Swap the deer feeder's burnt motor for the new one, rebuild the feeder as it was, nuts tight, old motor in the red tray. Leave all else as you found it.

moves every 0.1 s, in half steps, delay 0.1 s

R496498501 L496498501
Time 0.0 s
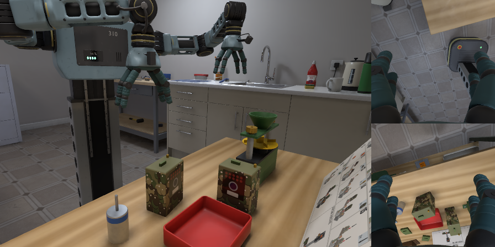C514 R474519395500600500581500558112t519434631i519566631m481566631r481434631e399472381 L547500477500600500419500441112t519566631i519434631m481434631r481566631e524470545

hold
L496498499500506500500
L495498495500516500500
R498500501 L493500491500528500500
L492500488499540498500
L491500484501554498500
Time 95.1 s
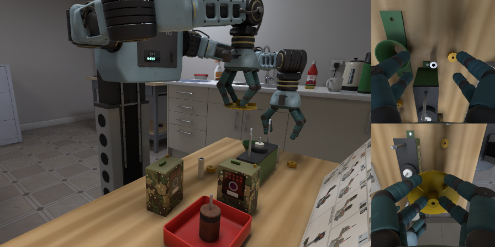C514 R542518395499600501422499562030t519477631i519523631m481516630r481484630e476474358 L580546417500600500578500438064t518540631i519460631m481460631r481540631e572488493

R566544436
R541566459e512522513
R521578476e505526507
R505580491
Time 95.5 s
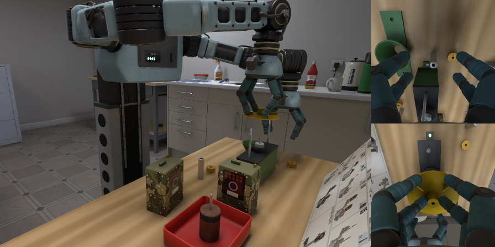C514 R551526387499600501422499562030t519477631i519523631m481516630r481484630e479476361 L580546417500600500578500438064t518540631i519460631m481460631r481540631e572488494

R500572497
R497550500
R497530500
hold
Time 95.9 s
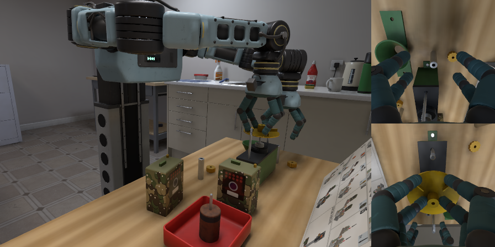C514 R551535387500600500422500562030t519477631i519523631m481516630r481484630e479480361 L580546417500600500578500438064t518540631i519460631m481460631r481540631e572488494

hold
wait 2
R497500500
R497504500
R497512500
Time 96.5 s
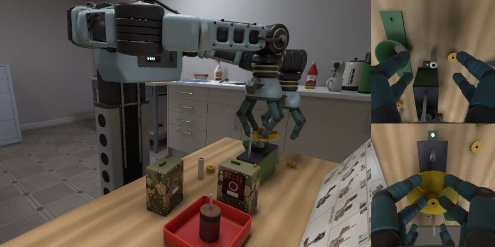C514 R551536387500600500422500563030t519477631i519523631m481516630r481484630e479480361 L580546417500600500578500438064t518540631i519460631m481460631r481540631e572488494

R497520500
R497518500
hold
hold
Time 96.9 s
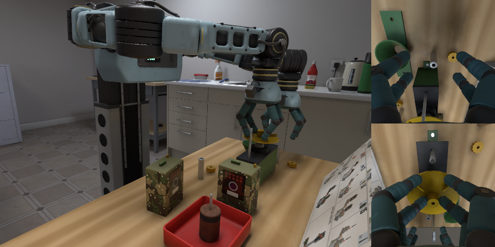C514 R551538387500600500422500562030t519477631i519523631m481516630r481484630e478482361 L580546417500600500578500438064t518540631i519460631m481460631r481540631e572488494

hold
hold
R497510500
R497520500
R497520500
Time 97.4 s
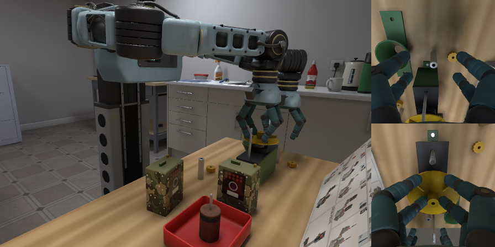C514 R551539387500600500422500563030t519477631i519523631m481516630r481484630e478482361 L580546417500600500578500438064t518540631i519460631m481460631r481540631e572488494

hold
hold
hold
hold
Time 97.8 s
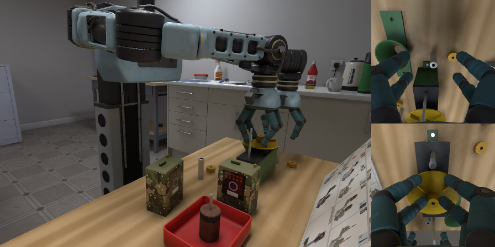C514 R551542387500600500422500563030t519477631i519523631m481516630r481484630e478483361 L580546417500600500578500438064t518540631i519460631m481460631r481540631e572488494

Rm500496499r500504499 Lt500488500i500512500m500512500r500488500
R497498500m500501500r500501500
R497496500t500498500i500502500m500502500r500498500 Lt500488500i500512500m500512500r500488500
R497492500m500503500r500497500 Lt500489500i500512500m500512500r500488500
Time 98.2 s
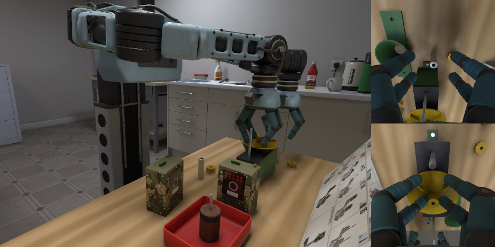C514 R551541387500600500422500562031t519477631i519523631m481517630r481483630e478483361 L580546417500600500578500438043t518529631i519470631m481470631r481530631e572488494

R497470500t500498500 Lt500494499i500509498m500509498r500491498
R497446500 Lt500497500i500504500m500504500r500496500
R497422500m500505501r500495501 Lt500495499i500508498m500507498r500492498
R494410500m500505501r500495501 Lt500487496i500520494m500519494r500481494
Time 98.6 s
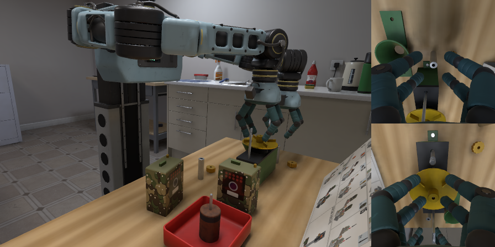C514 R551535387500600500422500563034t519475631i519525631m481520630r481480630e478481361 L580546417500600500578500438028t518522631i519478630m481478630r481522630e572488494

R471406496m500505501r500495501 Lt500497499i500505499m500505499r500495499
R443416493e465462467 Lt500491497i500514495m500514495r500486495
R408442486 Lt500506503i500490504m500491504r500510504
R383472483 Li500490503
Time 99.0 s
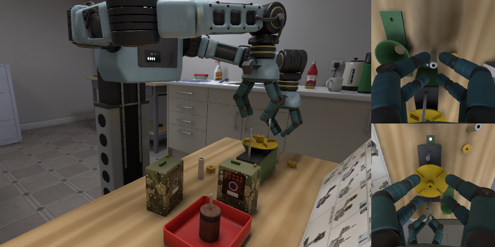C514 R545522386501600500422501563034t519475631i519525631m481524631r481476631e474475356 L580546417500600500578500438007t518514628i519490627m481490627r481510627e572488494

R368502481r500499500 Lm500489504
R364526480
R370550482
R381572484 Lr500501500
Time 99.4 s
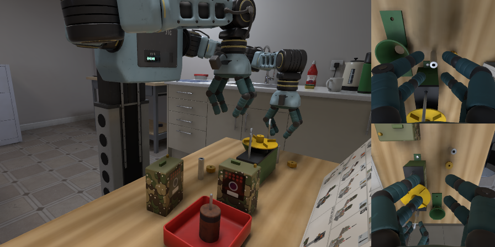C514 R525524383501600500422501563034t519475631i519525631m481524631r481475631e457477347 L580546417500600500578500438025t518520631i519479631m481480631r481521631e572488493

R401594488
R424606492
R451602495
R472586499
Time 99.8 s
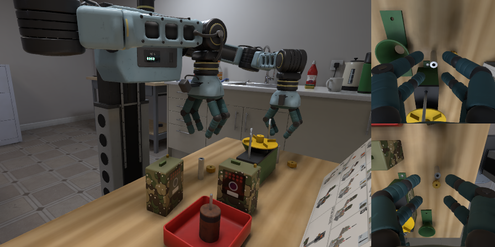C514 R512539381500600500422500563034t519475631i519525631m481524631r481475631e445483344 L580546417500600500578500438025t518520631i519479631m481479631r481521631e572488493

R486556501
hold
R496510502
hold
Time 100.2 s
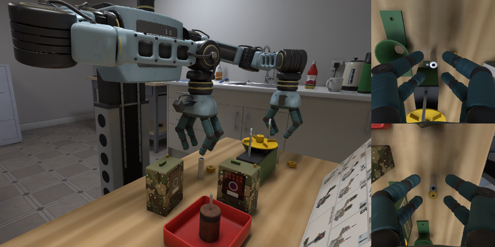C514 R511546381500600500422500563034t519475631i519525631m481524631r481475631e443486345 L580546417500600500578500438025t518520631i519479631m481479631r481521631e572488493

hold
hold
hold
hold
L500500503
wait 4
R499518502t500502499i500497499m500497499r500503499e504500501 L499516502
